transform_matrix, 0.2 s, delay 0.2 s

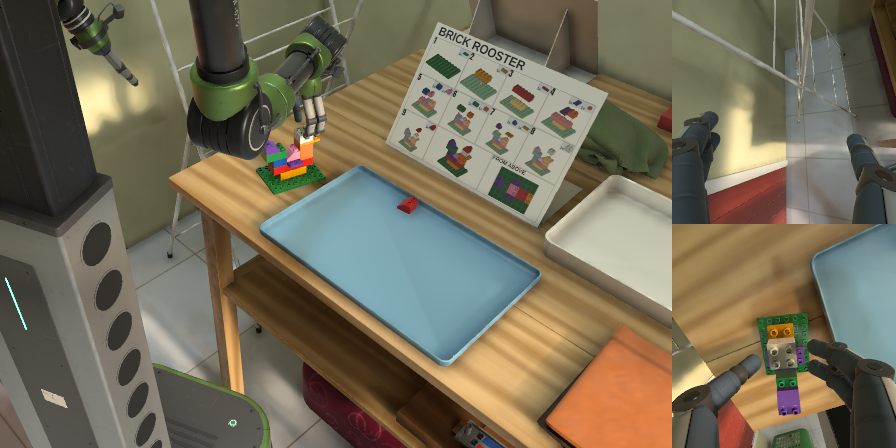R 496 -174 128, 2 -1 -100, -65 -76 -1, 46, tips 0 -32 145, 12 32 147, -12 31 146. L 487 281 193, 66 10 -74, -42 -78 -47, 126, tips 0 75 145, 12 -74 147, -12 -74 147. Base. Camera -657 -661 951, 71 25 -66, 36 -93 4
right matrix: 0.760 -0.649 0.018 0.496 -0.649 -0.760 -0.007 -0.174 0.018 -0.006 -1.000 0.128; gripper: 0.046; thumb: 0.000 -0.032 0.145; index: 0.012 0.032 0.147; middle: -0.012 0.031 0.146
left matrix: 0.623 -0.419 0.661 0.487 -0.623 -0.776 0.096 0.281 0.473 -0.471 -0.744 0.193; gripper: 0.126; thumb: 0.000 0.075 0.145; index: 0.012 -0.074 0.147; middle: -0.012 -0.074 0.147
base: 0.000 0.000 0.000

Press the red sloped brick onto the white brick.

right matrix: 0.612 -0.758 0.225 0.481 -0.776 -0.631 -0.016 -0.229 0.154 -0.165 -0.974 0.133; gripper: 0.050; thumb: 0.000 -0.034 0.145; index: 0.012 0.033 0.147; middle: -0.012 0.032 0.146
left matrix: 0.622 -0.418 0.662 0.487 -0.624 -0.776 0.096 0.281 0.473 -0.472 -0.744 0.193
